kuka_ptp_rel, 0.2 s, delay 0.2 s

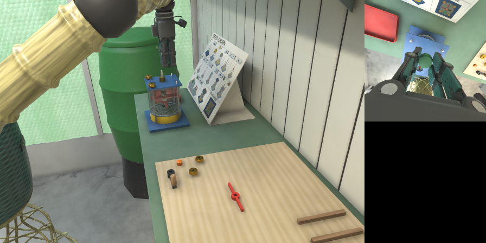R joints 124 12 72 84 -55 -85 71, 729 128 247, -1 1 -100, -10 -100 -1, 27. Torso joints 526. Base. Camera 445 -900 555, 26 84 -47, 94 -33 -6

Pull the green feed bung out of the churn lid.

PTP_REL {A1 -0.88, A2 0.10, A3 -0.68, A4 1.02, A5 -0.85, A6 1.43, A7 0.51}
GRIP(0.0)
